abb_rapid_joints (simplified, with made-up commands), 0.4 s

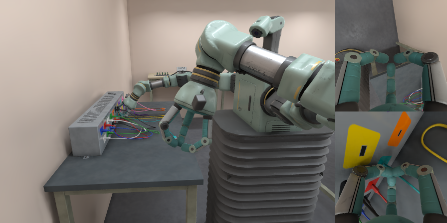R joints 89 49 -104 51 -96 47 -7, 720 -501 48, 61 -1 -79, -79 3 -61, 0, tips 0 -3 131, 7 5 132, -7 5 132. L joints 131 73 -101 119 -129 124 21, 419 409 270, 36 13 -93, 87 32 38, 12, tips 0 14 132, 12 -7 132, -12 -7 133. Torso joints 278. Base. Camera 458 829 487, -4 -95 -30, -100 4 -2
T_ROB_R: MoveAbsJ [88.8,49.2,-104.0,51.3,-95.9,46.7,-7.5], v10, fine, tool0;
T_ROB_R: g_MoveTo 0.0;
T_ROB_R: Set_thumb [0.0,-2.9,131.3];
T_ROB_R: Set_index [6.9,5.3,131.9];
T_ROB_R: Set_middle [-6.5,5.3,131.8];
T_ROB_L: MoveAbsJ [131.5,73.2,-100.9,119.5,-129.2,124.2,20.9], v10, fine, tool0;
T_ROB_L: g_MoveTo 12.4;
T_ROB_L: Set_thumb [0.0,14.4,132.5];
T_ROB_L: Set_index [12.2,-7.1,132.5];
T_ROB_L: Set_middle [-12.1,-7.3,132.6];
Set_torso [277.5];
Set_base [0.0,0.0,0.0];

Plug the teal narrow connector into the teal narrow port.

T_ROB_R: MoveAbsJ [87.4,44.2,-102.2,42.8,-92.7,48.0,-13.2], v100, fine, tool0;
T_ROB_R: g_MoveTo 17.8;
T_ROB_R: Set_thumb [0.0,11.6,117.1];
T_ROB_R: Set_index [-17.9,-9.8,107.0];
T_ROB_R: Set_middle [17.1,-9.5,107.6];
T_ROB_L: MoveAbsJ [130.9,72.8,-101.0,118.8,-129.1,123.7,20.9], v10, fine, tool0;
T_ROB_L: g_MoveTo 12.7;
T_ROB_L: Set_thumb [0.0,14.4,132.6];
T_ROB_L: Set_index [12.2,-7.3,133.0];
T_ROB_L: Set_middle [-12.1,-7.5,133.1];
Set_base [-0.5,0.1,-0.1];
